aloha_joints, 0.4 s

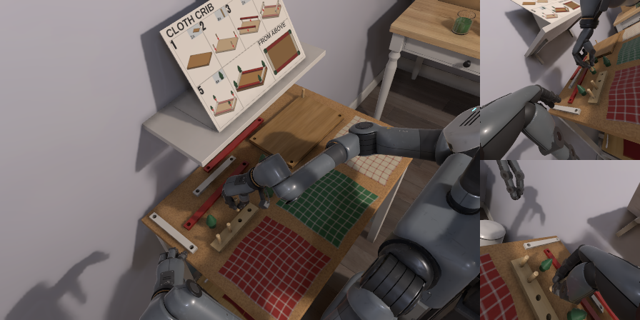R joints 70 8 -62 89 34 -80 58, 543 223 118, 5 3 -100, 87 48 6, 0, tips 17 37 123, 24 51 123, 6 58 125, -13 41 57. L joints 8 43 41 106 80 -99 -35, 483 487 147, 20 -16 -97, -78 57 -26, 96, tips 17 13 122, 29 -106 123, 6 -107 125, -18 -107 121. Torso joints 555. Base. Camera 65 584 1058, 49 -41 -77, -72 -69 -9
[0.144, 0.748, 0.714, 1.853, 1.397, -1.729, -0.617, 1.00, 0.017, 0.013, 0.122, 0.029, -0.106, 0.123, 0.006, -0.107, 0.125, -0.018, -0.107, 0.121, 1.228, 0.134, -1.076, 1.552, 0.590, -1.403, 1.010, 0.00, 0.017, 0.037, 0.123, 0.024, 0.051, 0.123, 0.006, 0.058, 0.125, -0.013, 0.041, 0.057, 0.555, 0.000, 0.000, 0.000]

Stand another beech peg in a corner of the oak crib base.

[0.144, 0.748, 0.714, 1.853, 1.397, -1.729, -0.617, 1.00, 0.017, 0.013, 0.122, 0.029, -0.106, 0.123, 0.006, -0.107, 0.125, -0.018, -0.107, 0.121, 1.225, 0.142, -1.071, 1.562, 0.590, -1.410, 1.010, 0.00, 0.017, 0.048, 0.120, 0.024, 0.049, 0.122, 0.006, 0.050, 0.121, -0.013, 0.041, 0.058, 0.555, 0.000, 0.000, 0.000]
